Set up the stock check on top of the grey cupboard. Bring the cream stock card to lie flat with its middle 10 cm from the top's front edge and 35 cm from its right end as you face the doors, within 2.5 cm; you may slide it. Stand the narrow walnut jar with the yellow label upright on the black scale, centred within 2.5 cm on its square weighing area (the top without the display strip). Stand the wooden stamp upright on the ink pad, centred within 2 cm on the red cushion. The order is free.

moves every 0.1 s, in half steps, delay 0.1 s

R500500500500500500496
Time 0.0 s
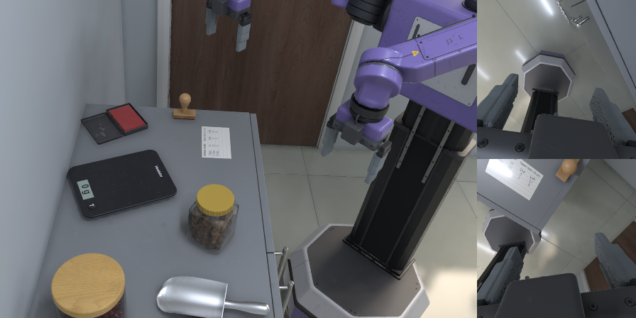C541 R510660545500600500425500566094e551631613 L575663439500600500425500566094e652575446

R494508498497498501500
R485524494495498502489
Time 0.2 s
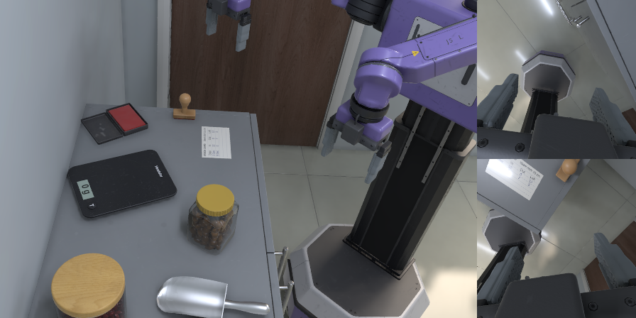C541 R510660545500600500425500566090e551631613 L575663439500600500425500566094e652575446

R468548490491494507500
R448574484486492509491
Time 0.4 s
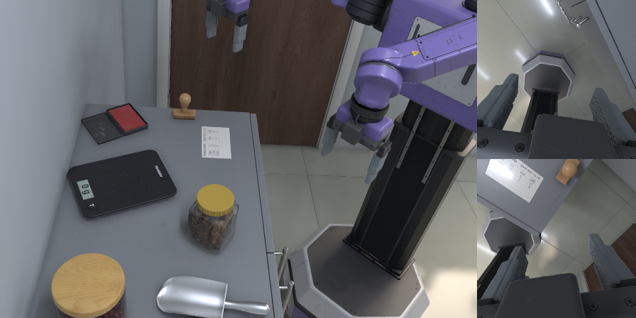C541 R509662544499600498424501565081e551632613 L575663439500600500425500566094e652575446

R434592481482488514500
R427602478479488516492
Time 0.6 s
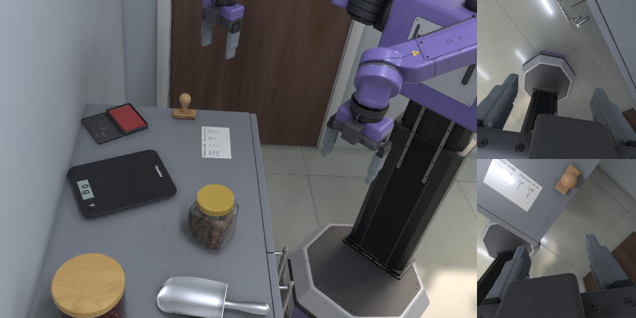C541 R504668543497600494423501563072e552633613 L575663439500600500425500566094e652575446

R429600477481488516500
R433594479481490516500
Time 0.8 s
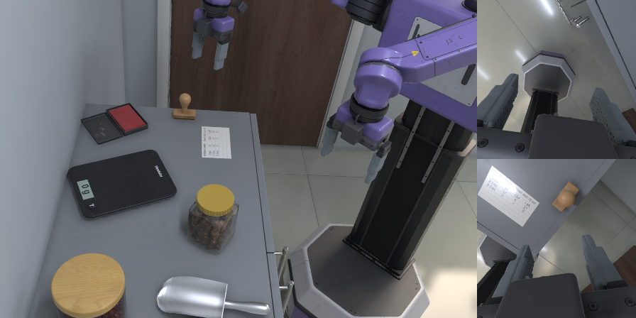C541 R498677541493599488420501560064e552635614 L575663439500600500425500566094e652575446

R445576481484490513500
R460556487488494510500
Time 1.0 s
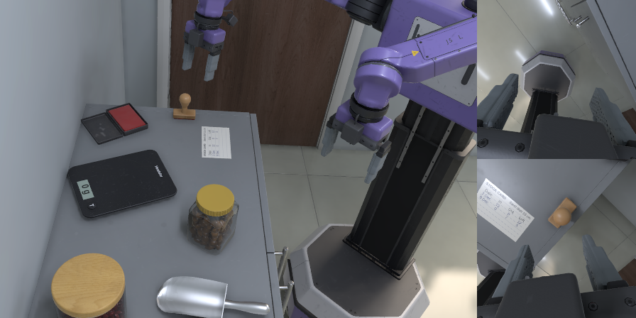C541 R493685539489598483418501558064e552636613 L575663439500600500425500566094e652575446

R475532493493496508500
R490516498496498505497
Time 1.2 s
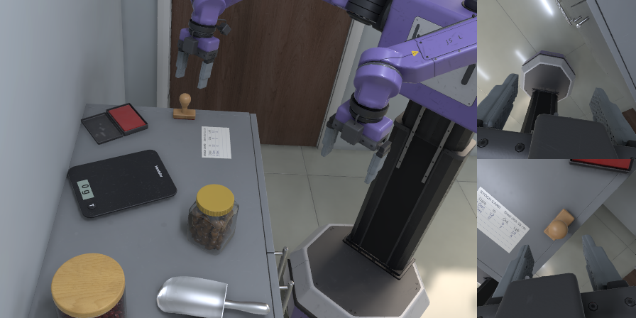C541 R489690538487597479417501556064e551636613 L575663439500600500425500566094e652575446

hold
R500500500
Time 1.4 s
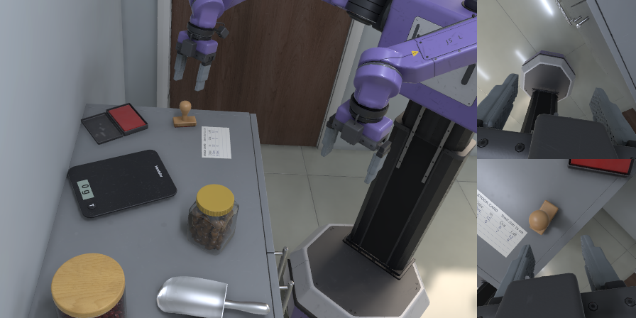C541 R488691538486597478417500556061e552637613 L575663439500600500425500566094e652575446

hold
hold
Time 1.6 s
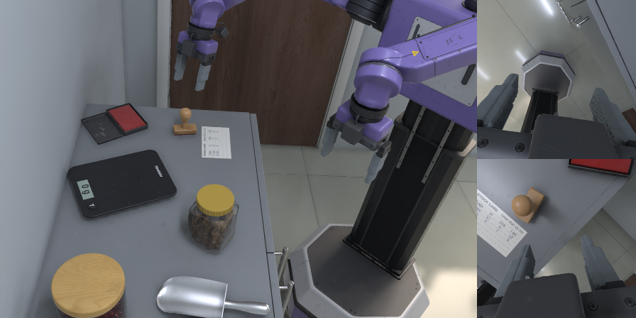C541 R488691538486597478417500555061e552637613 L575663439500600500425500566094e652575446

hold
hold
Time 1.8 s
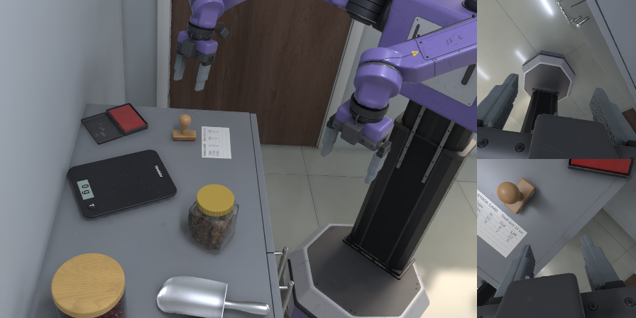C541 R488691538486597478417500555061e552637613 L575663439500600500425500566094e652575446

R501500498
R503498486500502500500
R504498467
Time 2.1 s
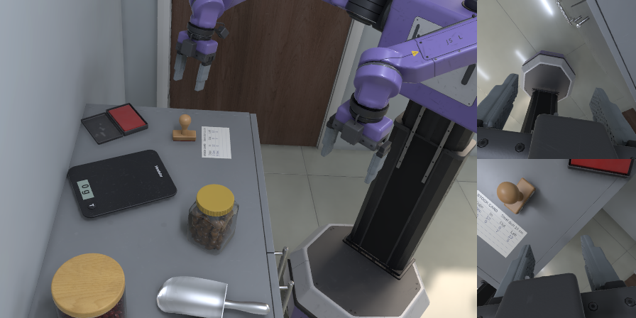C541 R488691538486597478417500555061e552637613 L575663439500600500425500566094e652575446

R507498436500504500500
R508498411500506500500
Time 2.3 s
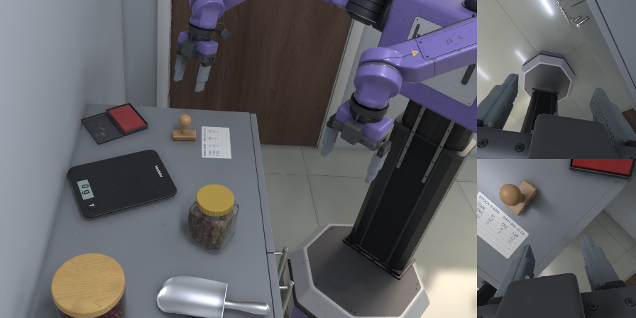C541 R489691536485597478417500556061e551636612 L575663439500600500425500566094e652575446

R508496400500508500500
R509496405500508500500
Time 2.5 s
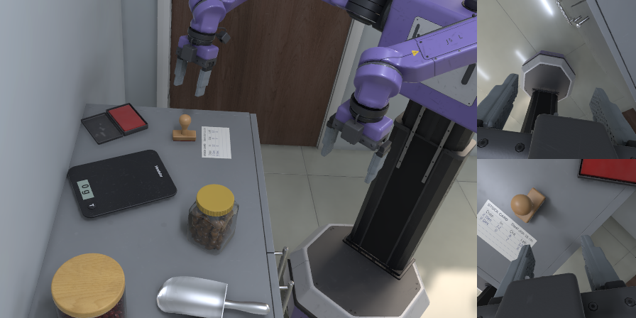C541 R489691529485597479418500557061e547634609 L575663439500600500425500566094e652575446

R508496428500506500500
R506498451
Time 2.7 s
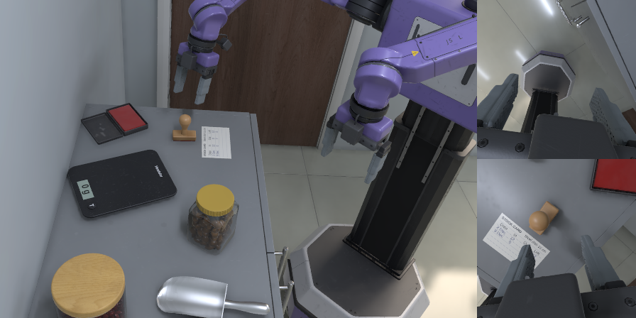C541 R490690521485597479419500559061e542631604 L575664439500600500425500566094e652575446

R503498475
hold
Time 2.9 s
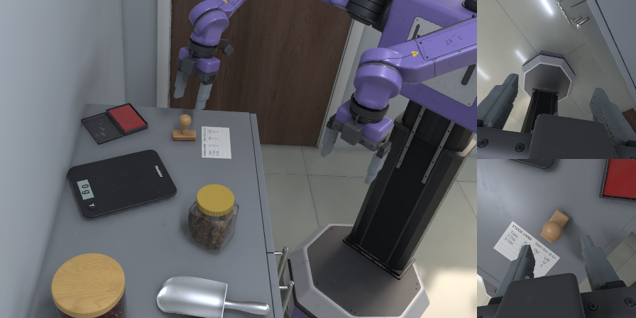C541 R490690516484597480420500560061e539629600 L575664439500600500425500566094e652575446

hold
hold
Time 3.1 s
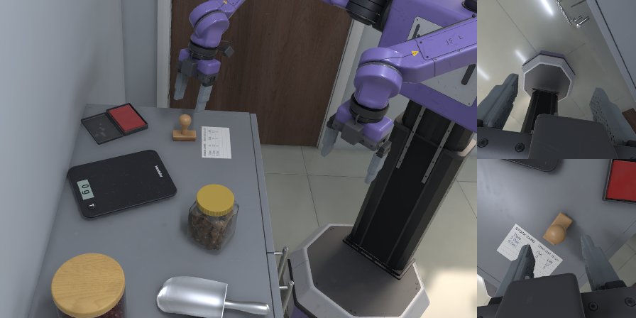C541 R490690514484597480420500560061e539628599 L575663439500600500425500566094e652575446

R500506500
R499512497
R499516497
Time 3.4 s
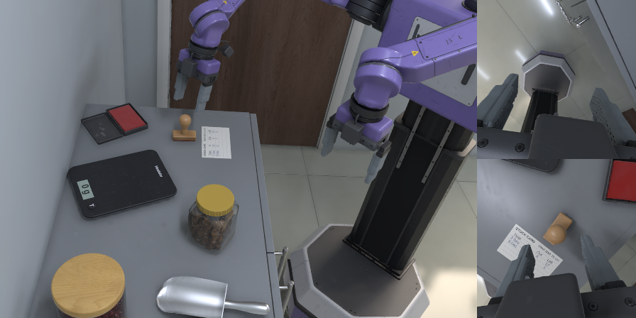C541 R490690514484597479420500560061e539628599 L575663439500600500425500566094e652575446

R497516497
R497516497
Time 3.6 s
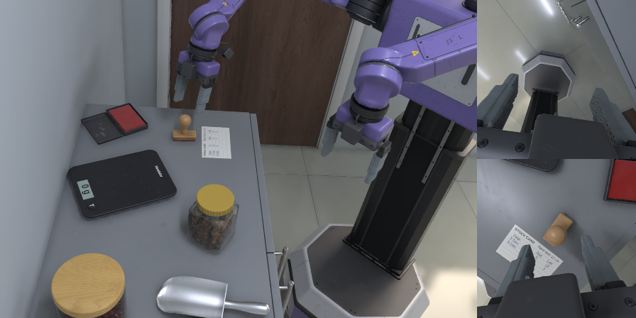C541 R490692514485597479420500560061e538628599 L575663439500600500425500566094e652575446

R497518497e496502494
R498518495e494502493
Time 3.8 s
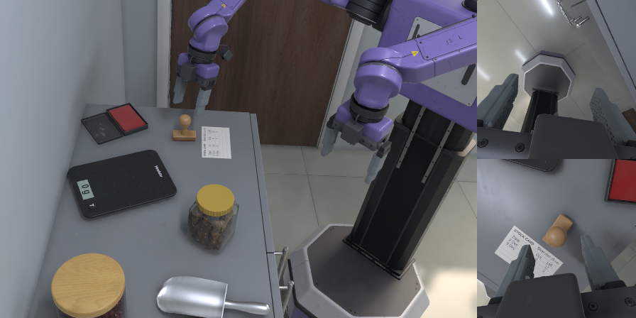C541 R490693514485597479420500560061e538628598 L575663439500600500425500566094e652575446

R498520495e498522495 Le502500501
R498520495e500522496
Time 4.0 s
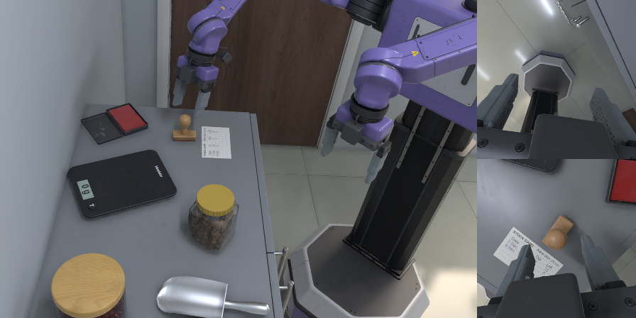C541 R490695514484597479420500560061e538628598 L575664439500600500425500566094e652575446

R497522497e499532497 Le500498500
R494528498500502500500e500532496
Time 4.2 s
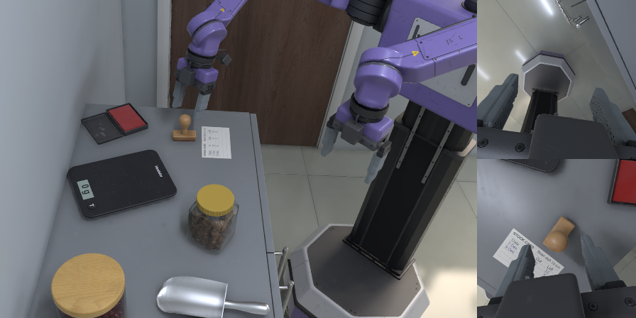C541 R490696513485597479420500560061e537629597 L575663439500600500425500566094e652575446

R494528498e501532496
R494532498e500532494
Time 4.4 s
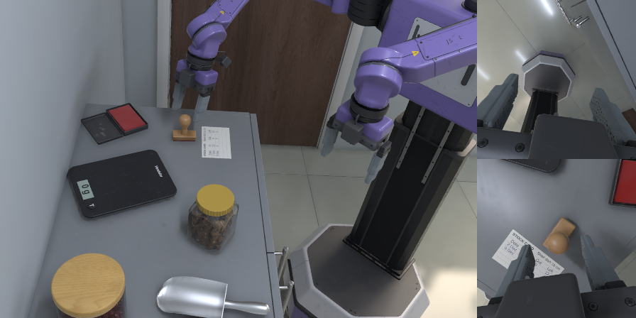C541 R489697512484597479420500560061e537631597 L575663439500600500425500566094e652575446

R494532498e501532496
R494530498
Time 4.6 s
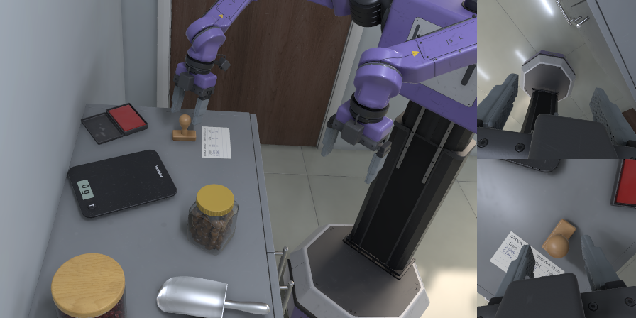C541 R489700512485597480420500560061e537634596 L575664439500600500425500566094e652575446

R496530494
R498522495
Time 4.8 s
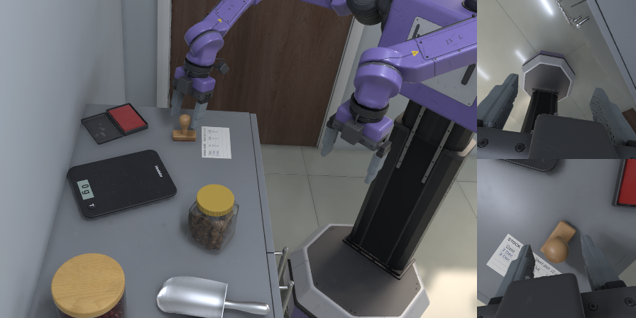C541 R488702512485597480421500561061e537636596 L575663439500600500425500566094e652575446

hold
hold
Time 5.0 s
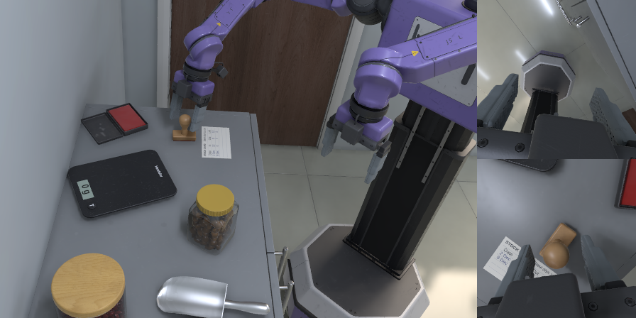C541 R488704512484597479421500561061e537637595 L575664439500600500425500566094e652575446

hold
R500500500
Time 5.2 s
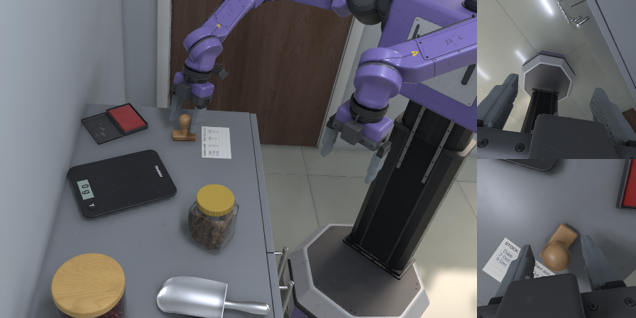C541 R488705511484597480421500561061e537637595 L575663439500600500425500566094e652575446

R500500500500500500464
hold
hold
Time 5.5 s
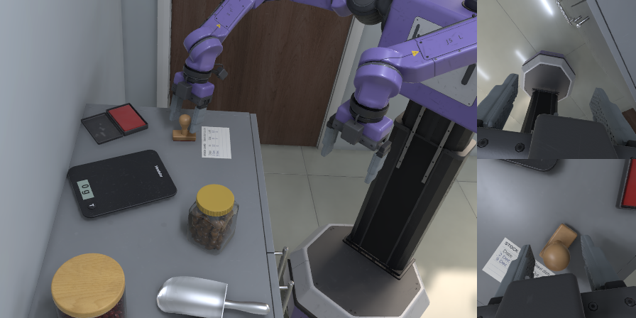C541 R488705511484597479421500561050e537638595 L575663439500600500425500566094e652575446

hold
R500498500
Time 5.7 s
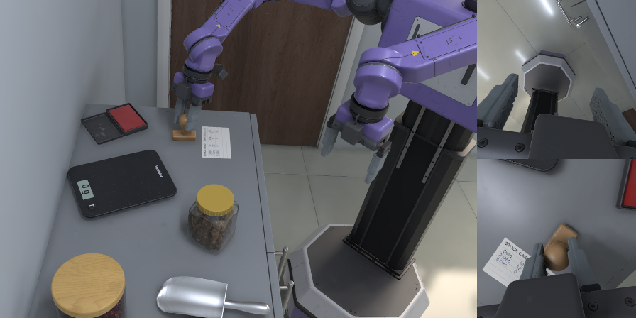C541 R488705511484597480421500561030e537638595 L575663439500600500425500566094e652575446

R497478501
R490456503
R461440513500498500500
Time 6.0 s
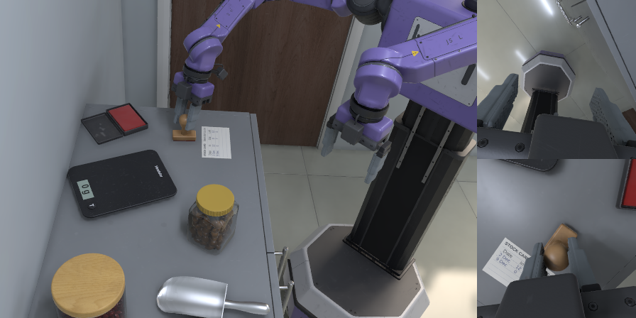C541 R488705511484597480421500561030e537637595 L575663439500600500425500566094e652575446

R425440523500494500500e490486488
R391456533500492500500e485500473
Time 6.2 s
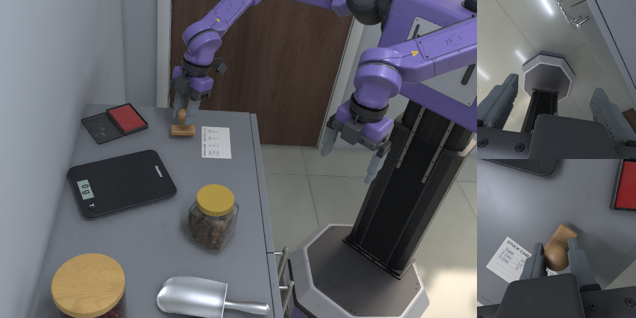C541 R486700512484597480420500561030e537636595 L575663439500600500425500566094e652575446

R372476537500492500500
R365494540500492500500
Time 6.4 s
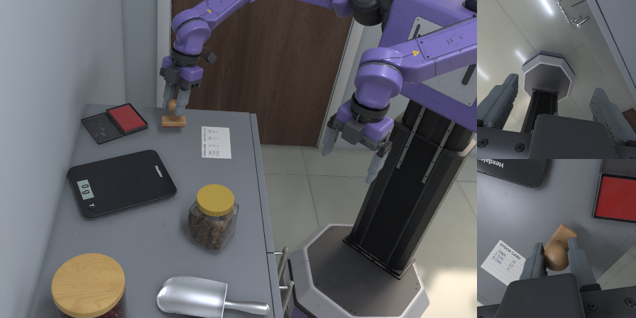C541 R478695515485597479419500559030e535635593 L575663439500600500425500566094e652575446

R365504540499492502500
R383518537
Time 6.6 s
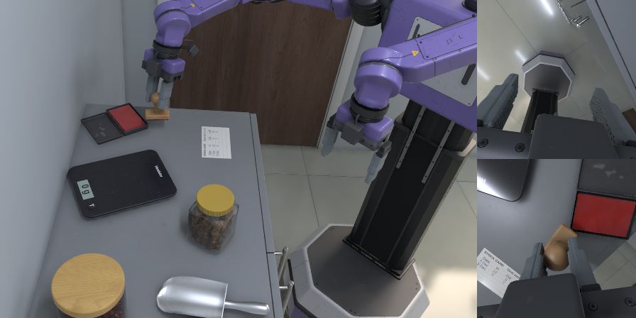C541 R466694518486597479418501557030e533637589 L575663439500600500425500566094e652575446

R409534529501494503500
R446544518
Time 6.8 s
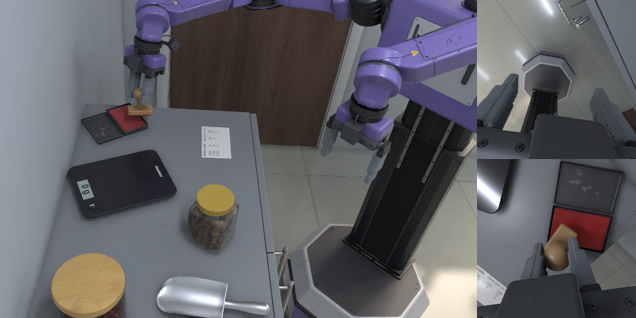C541 R455695521487597478416501555030e531640582 L575663439500600500425500566094e652575446

R475540510
R493526502
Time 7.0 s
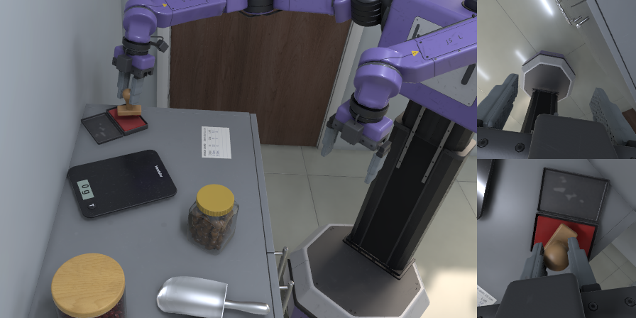C541 R449698523487597478415501553030e530641577 L575663439500600500425500566094e652575446

hold
hold
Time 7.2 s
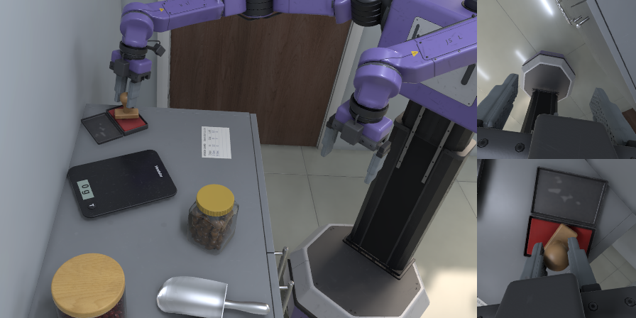C541 R448701523487597478415500553030e529642576 L575664439500600500425500566094e652575446

R502500501
hold
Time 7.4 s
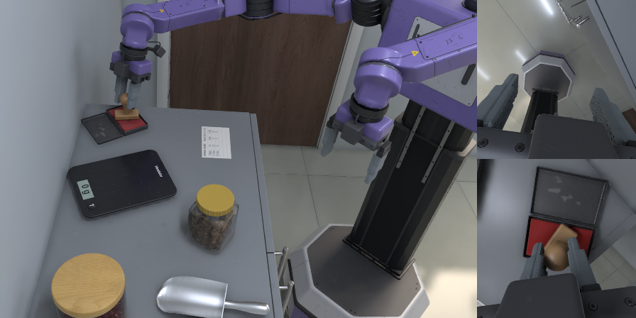C541 R449702523486597478415500553030e529642576 L575663439500600500425500566094e652575446

R500500500500500500532
hold
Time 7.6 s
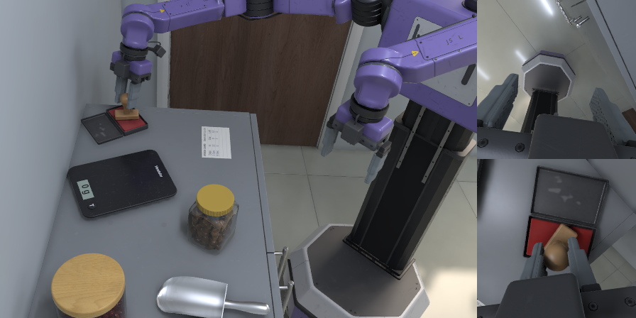C541 R449702523486597478415500553030e529642576 L575663439500600500425500566094e652575446

hold
hold
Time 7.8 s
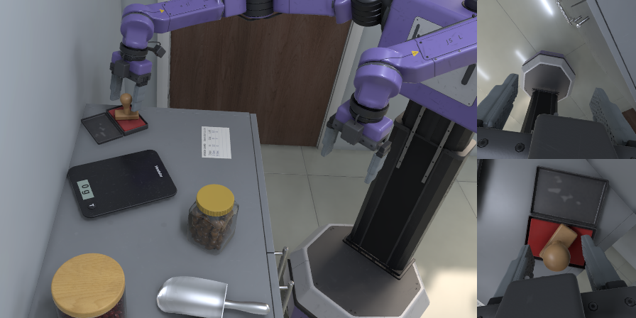C541 R448702523486597478415500553062e529642576 L575663439500600500425500566094e652575446

R502498501
R501482503
R503458503
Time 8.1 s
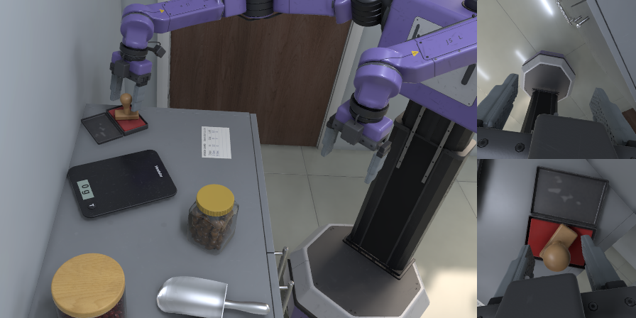C541 R449702523486597478415500553062e529642576 L575663439500600500425500566094e652575446

R505420504
R513392501497498501503
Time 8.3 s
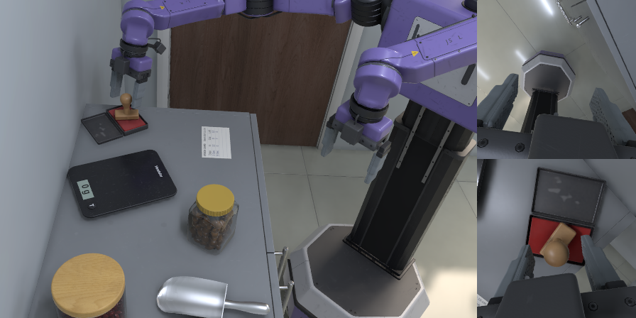C541 R449698524486597478415500553062e529642576 L575664439500600500425500566094e652575446

R525378484497494501500
R540384462495488502503
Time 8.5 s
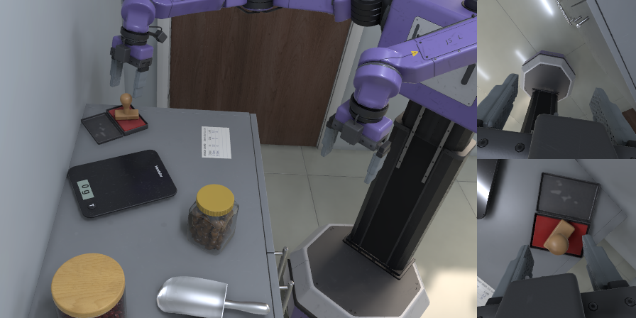C541 R450688524486596477415500553065e529639578 L575664439500600500425500566094e652575446

R557410430492482503500
R566442407490476505504
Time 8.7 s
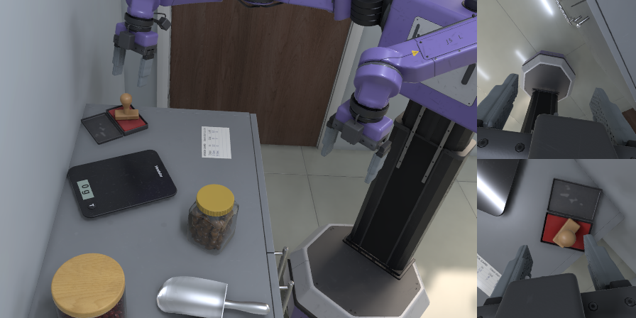C541 R453678520486596476413500550068e530636580 L575663439500600500425500566094e652575446

R575472389490472505500
R577492384488472504503
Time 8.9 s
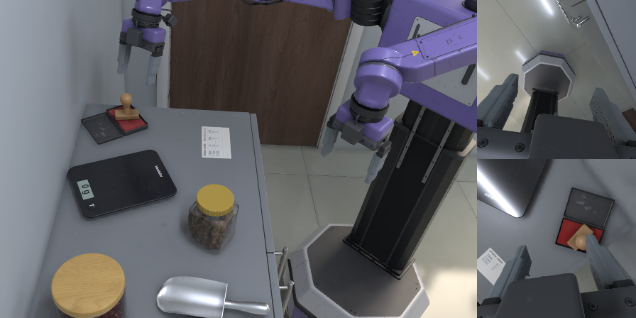C541 R459674512486595472410500544072e530634581 L575663439500600500425500566094e652575446

R578502380488472504500
R577506382486472503504
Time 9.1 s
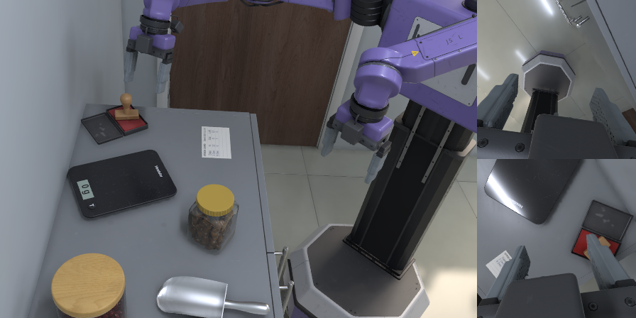C541 R465673502488594468407500536075e530635580 L575663439500600500425500566094e652575446

R580504381486470503500
R579504383486470503503
